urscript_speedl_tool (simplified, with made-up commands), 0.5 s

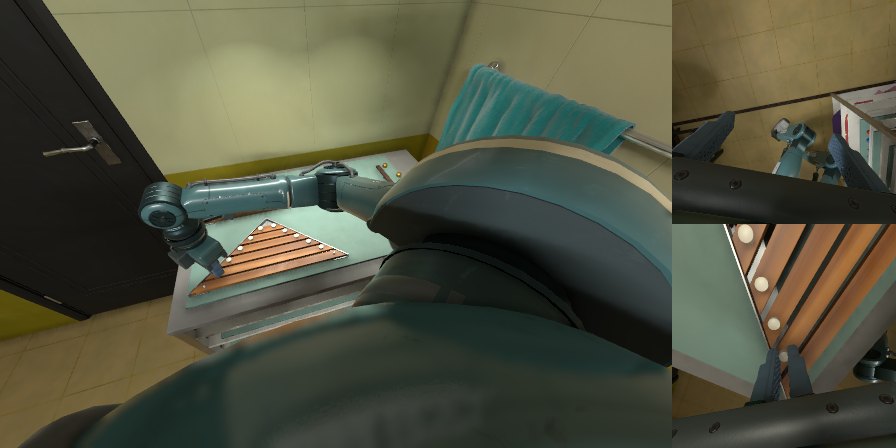R -284 466 271, 0 100 0, 86 0 -51, 11. L -486 264 -246, -1 100 0, 13 0 99, 110. Base. Head -51 48. Camera 502, 0 75 67, 100 0 0

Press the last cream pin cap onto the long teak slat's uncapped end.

right: speedl(in_tool([0.000, 0.000, 0.004, 0.00, 0.00, 0.00]), a=5)
right: rq_move(195)
left: speedl(in_tool([0.000, 0.000, 0.000, 0.00, 0.00, 0.00]), a=5)
left: rq_move(0)
set_base([0.000, 0.000, 0.000])
set_head([0.00, 0.00])
